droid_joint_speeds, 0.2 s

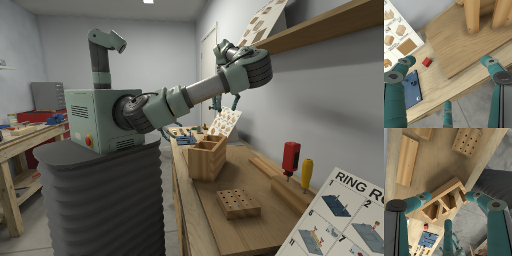R joints 125 54 -94 106 -115 137 51, 420 -283 362, -1 -2 -100, -68 73 -1, 75, tips 0 -45 146, 39 23 147, -39 23 147. L joints 73 59 -82 118 -126 44 -83, 551 162 143, 52 -60 -62, -74 -67 3, 138, tips 0 77 147, 66 -38 147, -66 -39 147. Torso joints 405. Base. Camera -303 -704 462, 75 62 -22, 64 -77 -1

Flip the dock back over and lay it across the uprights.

[-0.01, 0.00, -0.02, -0.03, -0.01, -0.01, -0.03, 0.47, 0.000, 0.000, 0.000, 0.000, 0.000, 0.000, 0.000, 0.000, 0.000, 0.01, -0.02, -0.01, -0.03, 0.02, 0.00, -0.01, 0.03, 0.000, 0.000, 0.000, 0.000, 0.000, 0.000, 0.000, 0.000, 0.000, 0.000, 0.012, 0.021, 0.04]
